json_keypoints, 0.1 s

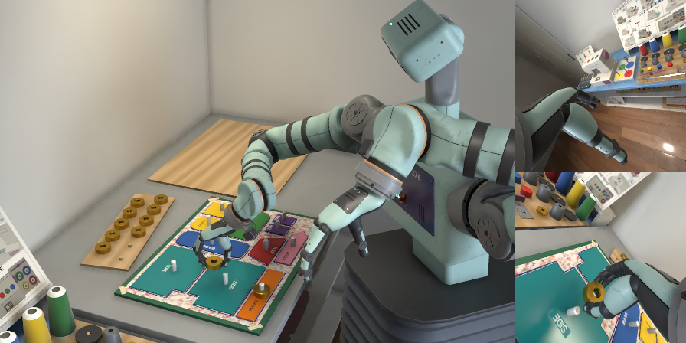R 455 -220 68, 1 0 -100, 87 -48 1, 34, tips 13 15 104, 20 62 105, 6 62 105. L 410 292 393, -1 0 -100, -98 -18 0, 81, tips 13 10 103, 18 -89 104, 3 -90 105. Base. Camera 744 933 885, -29 -85 -44, -95 32 0
{"right": {"points": [453.2, -220.3, 188.0, 431.0, -207.2, 67.8, 478.1, -233.2, 68.3], "thumb": [12.6, 15.3, 104.2], "index": [19.9, 61.7, 105.2], "middle": [5.5, 61.6, 104.9]}, "left": {"points": [410.9, 291.2, 513.4, 360.8, 282.7, 393.7, 459.8, 300.7, 393.2], "thumb": [12.7, 10.4, 103.3], "index": [17.8, -89.1, 104.3], "middle": [3.4, -89.5, 105.2]}, "base": [0.0, 0.0, 0.000]}

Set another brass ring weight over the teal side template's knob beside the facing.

{"right": {"points": [437.1, -205.1, 183.1, 420.2, -195.3, 63.0, 454.5, -214.6, 63.1], "thumb": [13.6, 25.1, 102.6], "index": [19.2, 56.8, 104.3], "middle": [5.5, 56.7, 103.7]}, "left": {"points": [410.8, 291.4, 513.3, 360.7, 282.8, 393.5, 459.7, 300.7, 393.1]}, "base": [-0.1, -0.1, 0.000]}
